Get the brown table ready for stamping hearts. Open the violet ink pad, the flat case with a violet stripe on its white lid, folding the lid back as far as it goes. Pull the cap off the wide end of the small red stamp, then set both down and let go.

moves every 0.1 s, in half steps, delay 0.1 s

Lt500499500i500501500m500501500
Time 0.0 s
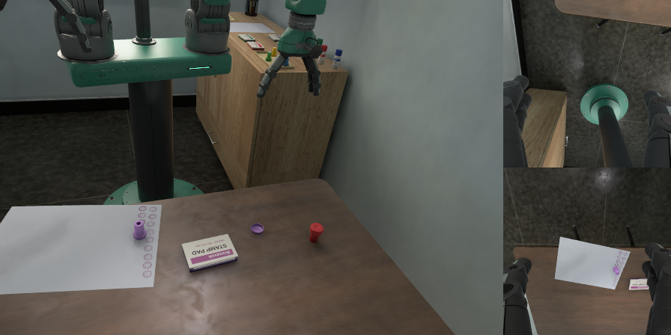C535 R413550406500600500591500541126t500425646i512574647m488574647e400461464 L533578452500600500409500459126t500575645i512426647m488426647e507480503

R506504496498508499500t500506500i500494500m500494500 L498502495499504502500t500494500i500506500m500506500
R518512492496518499500t500511500i500489500m500489500 L495504485496508505500t500488500i500512500m500512500
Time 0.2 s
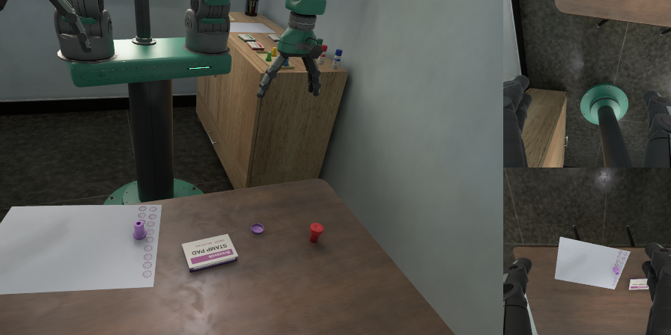C535 R413550406500600500591500540126t500425646i512573647m488573647e400461464 L533578452500600500409500459126t500574646i512427647m488427647e507480503

R536524483494538498500t500513504i500491503m500491503 L492510469490516509500t500488500i500512500m500512500
R556538474491560495500t500499499i500500499m500500499 L486518450485526512500t500490500i500511500m500511500
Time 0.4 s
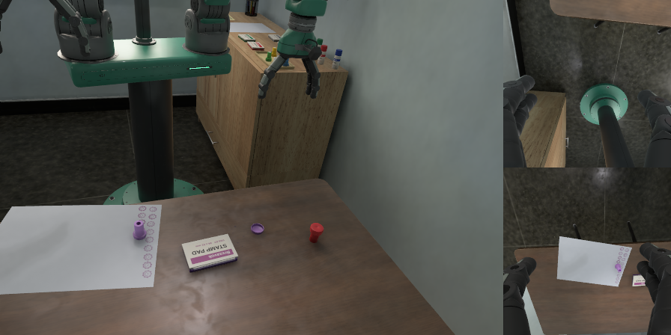C535 R415552405500600498595500533115t500433646i512565647m488565647e401462464 L532578450498600498407497463115t500566646i512435647m488435647e508481502

R572548467488578491500t500500499i500498499m500498499 L482524438482532515500t500493500i500511500m500511500
R580552463485584488500i500500498m500500498 L480528433477536517500t500495500i500511500m500511500
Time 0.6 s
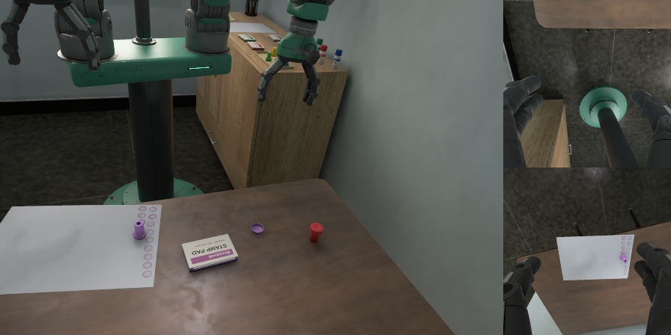C535 R422556401501600495600499509114t500434647i512565648m488565648e405464463 L530580444493600493404491473103t500561646i512441647m488441647e510483501

R580552463486588486500t500503499i500498499m500498499 L482528432475536516500t500495500i500510500m500510500
R580552461487588484500t500516502i500488502m500488502 L480528431473536516500t500494500i500504500m500504500
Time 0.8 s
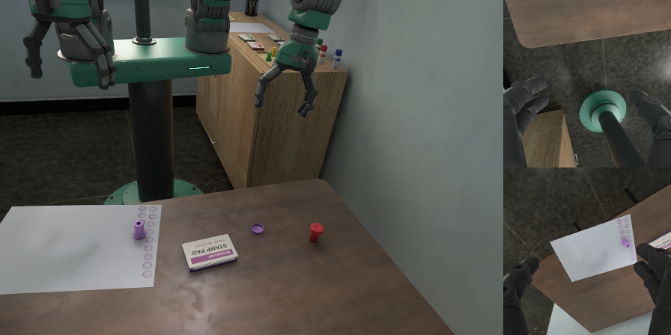C535 R428560399502600491599497487112t500434646i512564647m488564647e411468462 L529582439487599489403485483095t500558646i512446647m488446647e514486499

R580552463488586481500t500532501i500475502m500475502 L481530431472534513500t500493500i500504500m500504500
R582554462487586478500t500498500i500501500m500501500 L480532431470534512500t500499500i500504500m500504500
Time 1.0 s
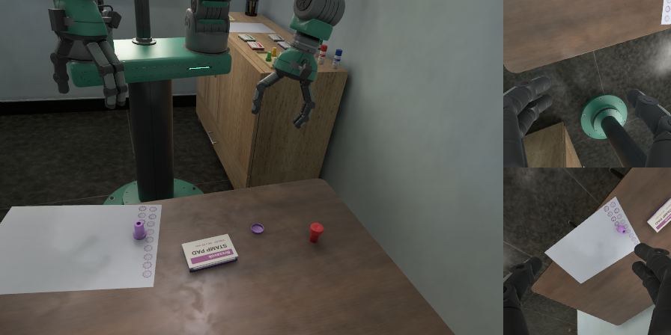C535 R438567393504599484586489451098t500443647i512558648m488558648e417473461 L526586430478596481403478501086t500554646i512451647m488451647e518491496

R580556463487586476500t500487498 L481528429469534510500t500483500i500517499m500517499
R580556461488586474500 L480528431469534510500t500498500i500501500m500501500
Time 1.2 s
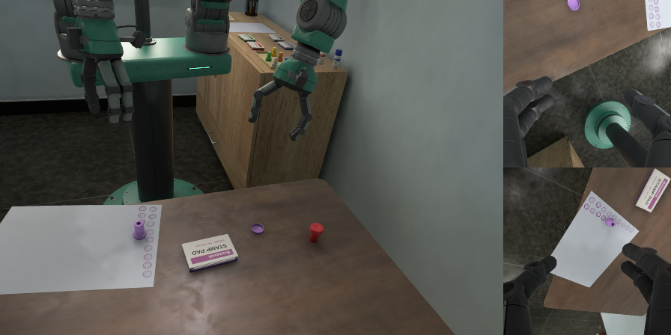C535 R444571391505598481572483433077t500455648i512549649m488549649e423478460 L524588424473593476404475511082t500552646i512452647m488452647e521496494

R580554463489584471500t500492498 L480534433467534509500t500494500i500502500m500502500
R580556463488584468500 L480534433465532508500t500504499i500492500m500492500
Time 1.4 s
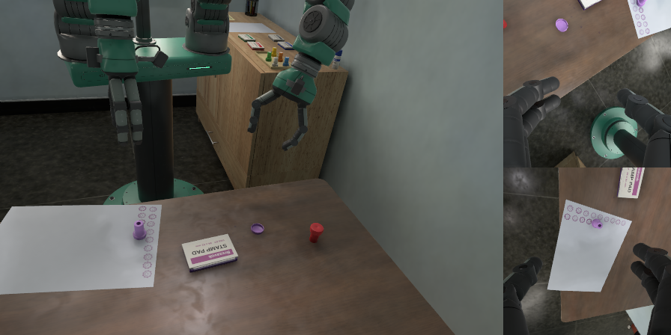C535 R452577387506597475547475415105t500438646i512560647m488560647e428484458 L522591417467589470407474525066t500544646i512461647m488461647e523502491

R577560464491584467500 L480532431464530506500
R578558462492582465500 L480536433464530506500
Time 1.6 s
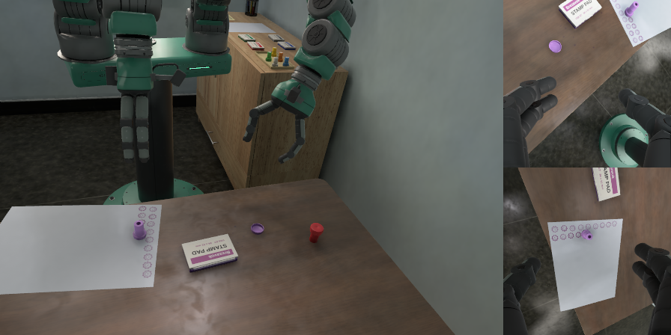C535 R463585382508594468510468406109t500436646i512562647m488562647e433490457 L520595408459583463413476542074t500546646i512456647m488456647e525509488

R578556462492580463500 L481534436464528506500
R574560465493578461500 L481536436462526505500
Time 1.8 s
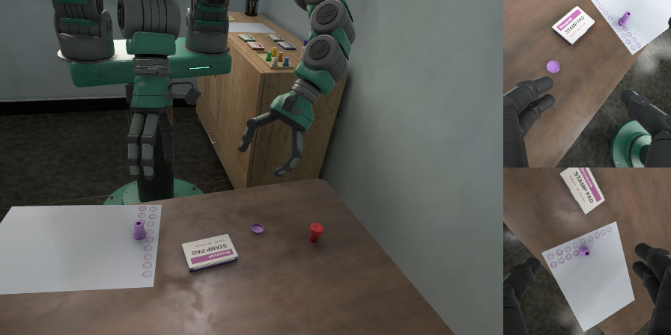C535 R469589379509593465486466407109t500436646i512562647m488562647e437497455 L518597403454579459417479551077t500548645i512454647m488454647e526516485

R573558465492574459500 L482536438463524503500
R571560469494572459500e535558479 L484540439463522501500
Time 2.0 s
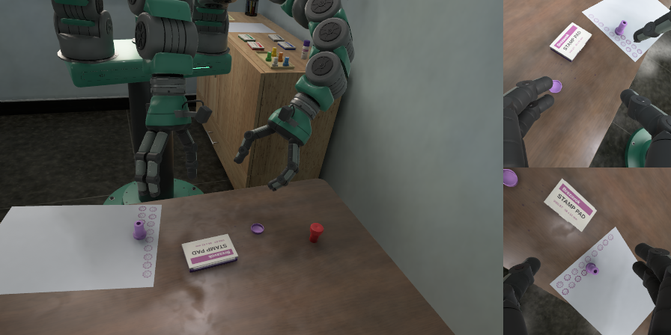C535 R478596374511590459450469419109t500436646i512562647m488562647e440504452 L515601395448571453424486564078t500548645i512453647m488453647e527525481

R564558470495568460500e538554478 L484538445465520502500
R554556475494560464500 L485538454468516501500
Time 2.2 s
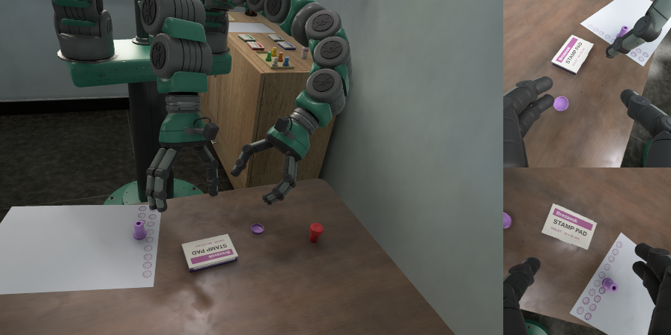C535 R486602371512588454428476435109t500436646i512562647m488562647e444511450 L514605388443565449430494571078t500548645i512453647m488453647e527535478

R539548480495548468500 L489536466472512500500
R526536488496532477500 L497526480478508501500
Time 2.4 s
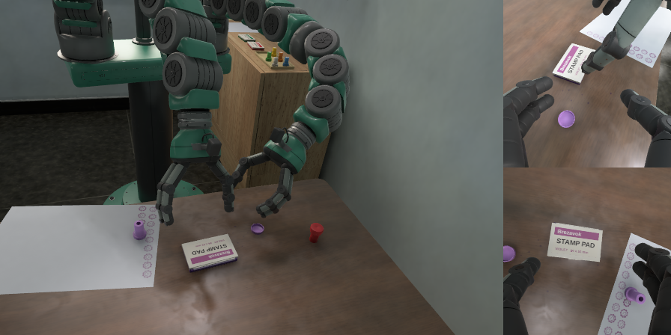C535 R490608368513586450414485451109t500436646i512562647m488562647e447516448 L512609384440559446434502575078t500548645i512453647m488453647e527545475

R514522492497518486500 L499520491487506502500
R505508498498508493500
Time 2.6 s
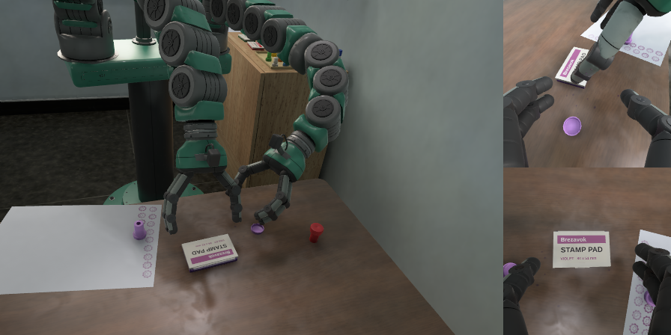C535 R493611367514584448409491460109t500436646i512562647m488562647e448521447 L512611382439555444436507577078t500548645i512453647m488453647e527551475

R500502500
hold
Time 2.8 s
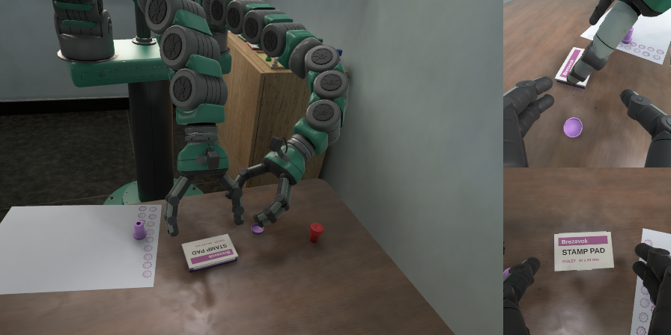C535 R493612367514584448408492462109t500436646i512562647m488562647e449522447 L512612382438554443437508577078t500548645i512453647m488453647e528554475

hold
R502514494
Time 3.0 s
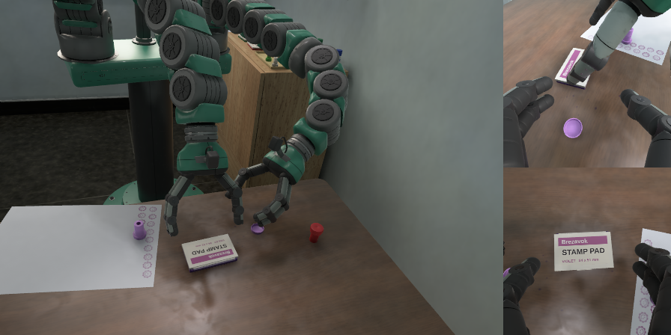C535 R493612367515584448408493462109t500436646i512562647m488562647e449522447 L512612382438554443437508577078t500548645i512453647m488453647e528554475

R506532489 L503500499
R507546488
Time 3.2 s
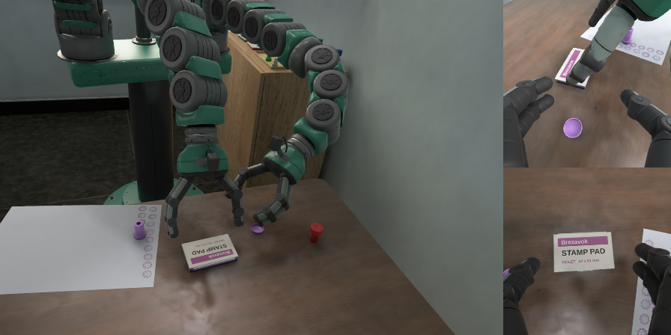C535 R493613367515584448408492462109t500436646i512562647m488562647e449523446 L512612382438554443437508577078t500548645i512453647m488453647e528554475

R506550489 L503500497500498500500
R503542492
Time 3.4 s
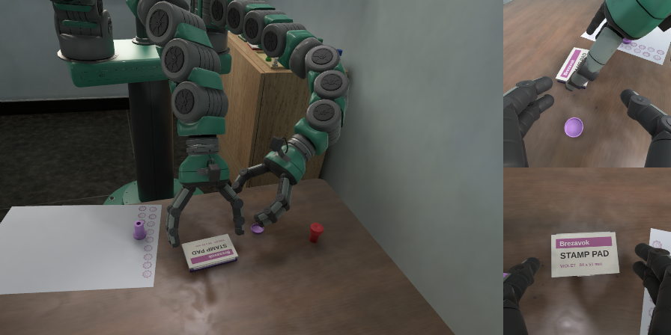C535 R494618365514584448408492462109t500436646i512562647m488562647e449527444 L512612382438554443436508577078t500548645i512453647m488453647e528554475

R501526496
R500512500
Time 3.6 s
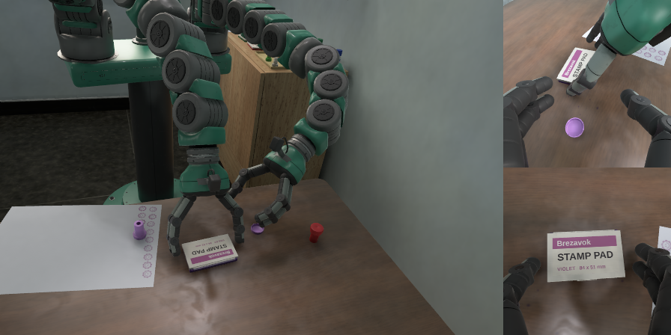C535 R495622364515584448408492462109t500436646i512562647m488562647e449531442 L512612381438554443436508576078t500548645i512453647m488453647e528554475

hold
hold
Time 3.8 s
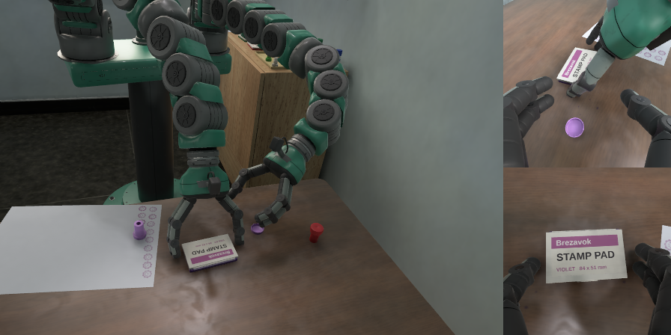C535 R495623364515584448408492462109t500436645i512562647m488562647e449532442 L512612381438554443436508576078t500548645i512453647m488453647e528554475

hold
Rt500502500m500482500
Rt500505500m500471501
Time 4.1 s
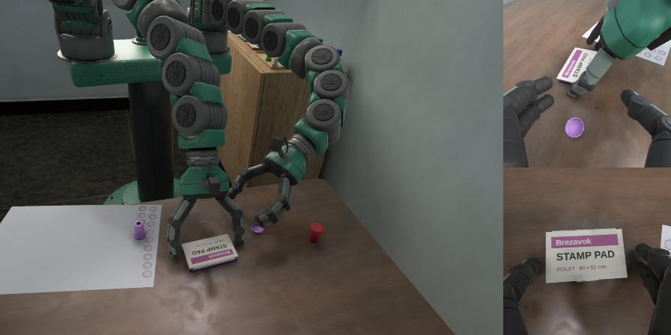C535 R495623364515584448408493462109t500436645i512562647m488562647e449532442 L512612381438554443436508576078t500548645i512453647m488453647e528554475

Rt500519500m500472500
Rm500480499
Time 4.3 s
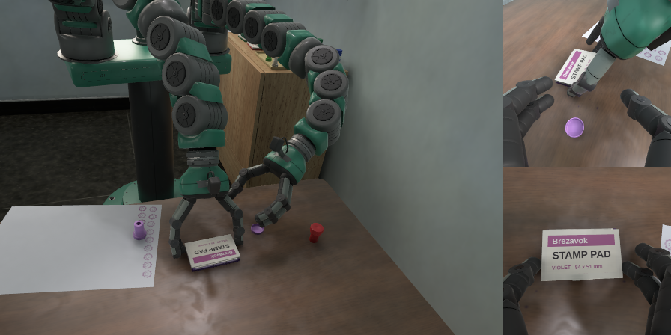C535 R495623365515584448408493462098t500438645i512562647m488544648e449532442 L512612381438554443436508576078t500548645i512453647m488453647e528554475

Rm500473496
Rt500513501m500468495
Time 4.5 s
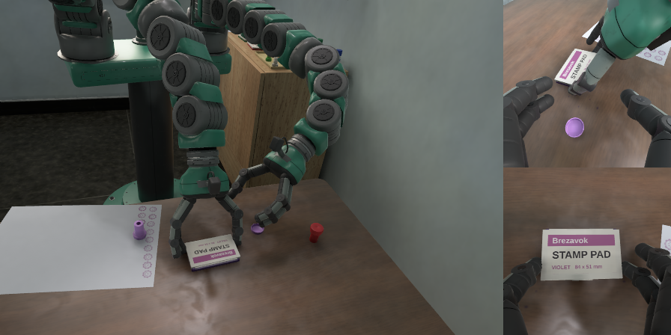C535 R495623365515584448408492462095t500441645i512562647m488546648e449532442 L512612381438554443436508576078t500548645i512453647m488453647e528554475

hold
Rt500515501
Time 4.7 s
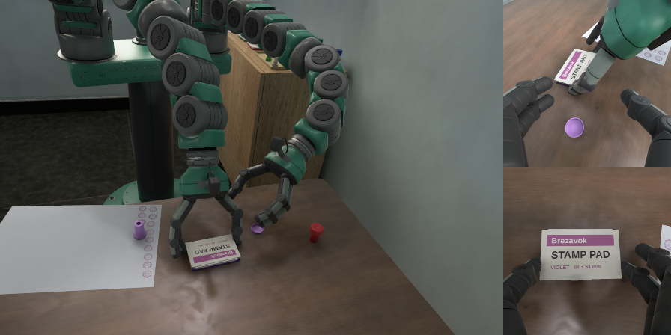C535 R495623364514584448408492462096t500440645i512562647m488543648e449532442 L512612381438554443436508576078t500548645i512453647m488453647e528554474

R500502500m500471495
Rm500472495
R500502500500500500500
hold
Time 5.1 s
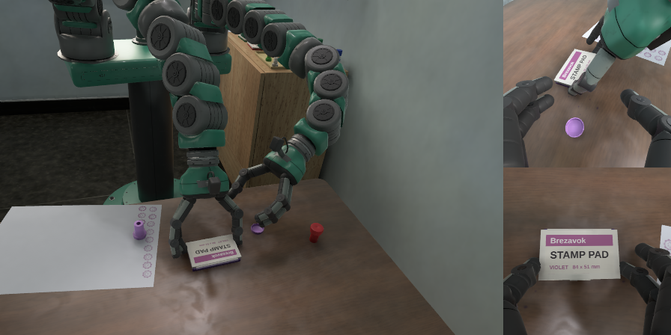C535 R495623364514584447408492462096t500439645i512562647m488543648e449532442 L512612381438554443436508576078t500548645i512453647m488453647e528554475

R500500500
R499496502
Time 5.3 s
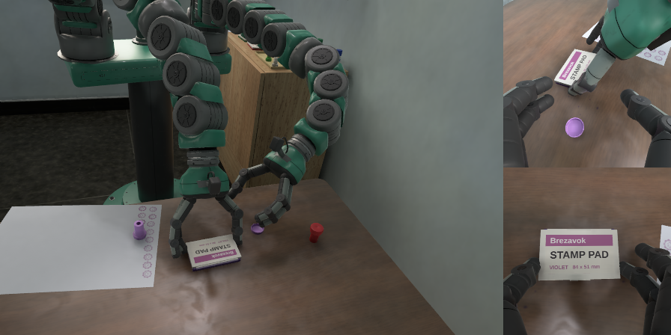C535 R495623364514584447408492462096t500439645i512562647m488543648e449532442 L512612381438554443436508576078t500548645i512453647m488453647e528554475

R499490502500498500500
R493484506502488501500 L495504496
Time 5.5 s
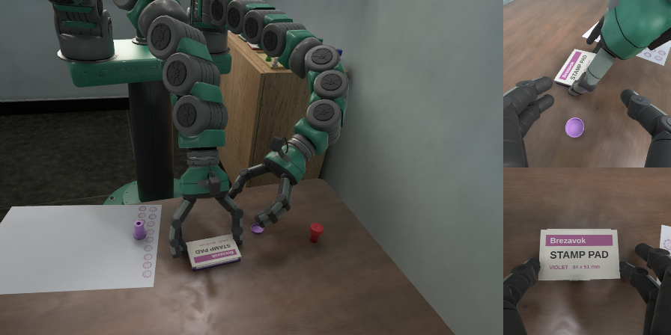C535 R494623365514584447408492462096t500439645i512562647m488543648e449531442 L512612381438554443436508576078t500548645i512453647m488453647e528554475

R490480511502476501500 L488508491
R487480512500464500500 L478516484
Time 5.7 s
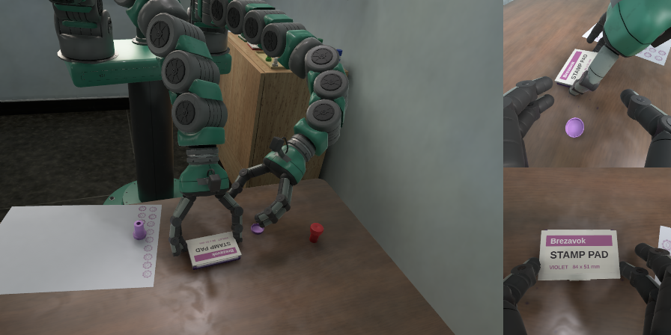C535 R494622365516584448409492459097t500439645i512562647m488542648e449530443 L512612381438554443436508576078t500548645i512453647m488453647e528554474

R487482512499458497500e456480503 L474524478
R484492509500466500500 L469528474
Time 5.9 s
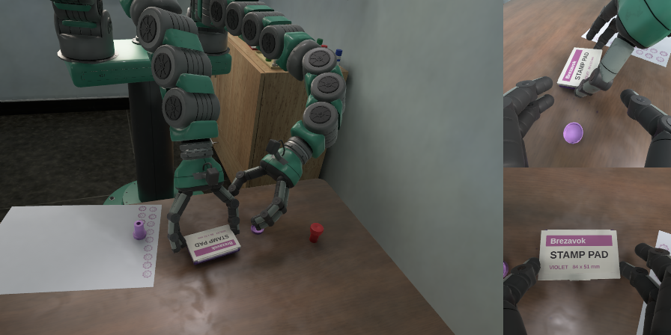C535 R493619367522584451415492448097t500439645i512562647m488542648e446526443 L510613380438554443436508576078t500548645i512453647m488453647e526555473

R492494505498480499500 L469528474
R498498506500490500500 L473524475
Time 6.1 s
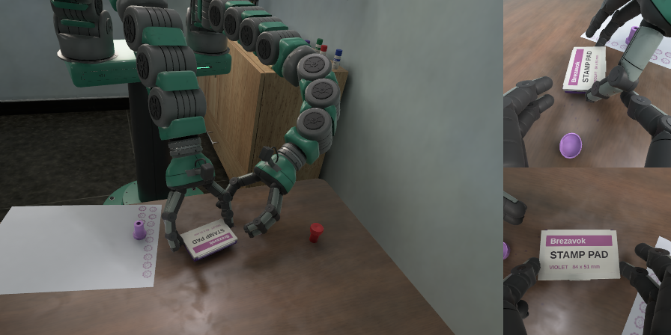C535 R491618368528584454422492438097t500439645i512562647m488542648e441525444 L507616377438554443436508577078t500548645i512453647m488453647e525559471

R497500501 L478520479
L484514486
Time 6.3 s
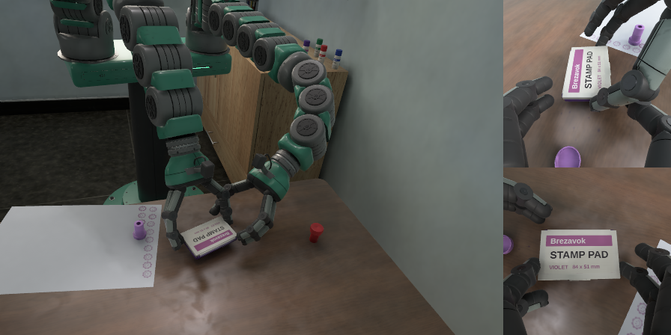C535 R491618368529584454424491436097t500439645i512562647m488542648e440525444 L505618375438554443436508577078t500548645i512453647m488453647e523562470

L490510492
L497504497
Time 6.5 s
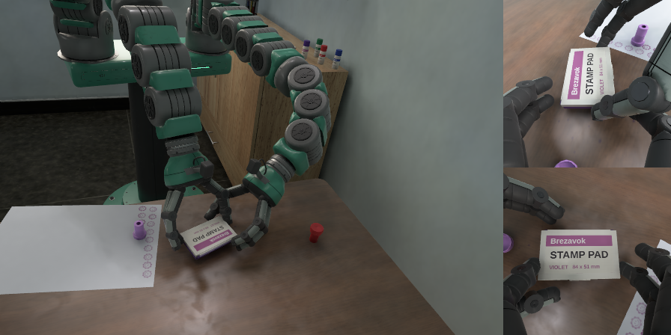C535 R491618369530584455425492435097t500439645i512562647m488542648e440525444 L502621373438554443436508577078t500548645i512453647m488453647e522565469

hold
hold
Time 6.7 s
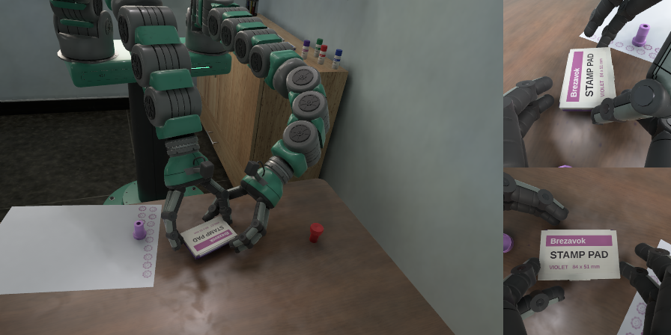C535 R491618369530584455425492435097t500439645i512562647m488542648e440525444 L501621372438554443436508576078t500548645i512453647m488453647e521565468

L500502500504500501500t500494500i500506500m500506500
L499504502505500504500t500488500i500511500m500511500
